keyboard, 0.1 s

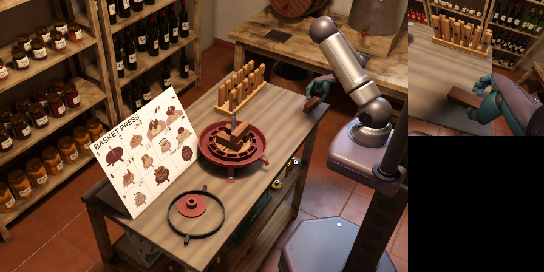R 509 1074 1524, -25 93 -29, -75 0 66, 39, tips 15 20 124, 24 74 125, 6 75 125, -10 41 66, -21 39 59. Base. Camera 1119, 0 65 76, 100 0 0

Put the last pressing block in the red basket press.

> f1 s1 x5 thumb -1 -7 2 index 0 3 1 middle 0 3 1 ring -1 1 1 little -1 0 2
